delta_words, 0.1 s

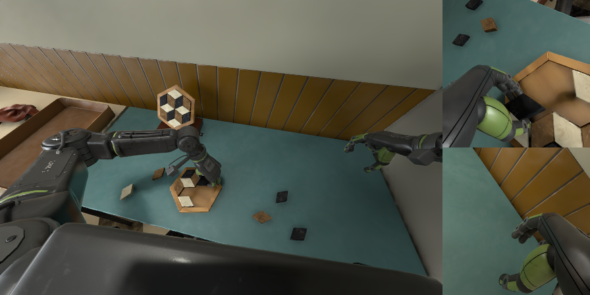R 444 408 248, 0 100 -1, -23 1 97, 61, tips 15 9 124, 24 84 126, 7 85 125, -10 40 66, -21 39 59. L -65 567 245, -23 96 13, -84 -26 48, 34, tips 15 -22 124, 24 -71 125, 7 -71 125, -11 -43 56, -22 -42 51. Base. Head 7 54. Camera 624, 0 81 58, 100 0 0

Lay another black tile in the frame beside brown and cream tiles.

R right 0 tipaway 0t500500500i500500500m500500500l500500500 L left 1 down 7 away 2 tipnear 1 ccw 2 tipleft 1 close 14t501488497i498507499m500505499r500500500l500500500 E500501
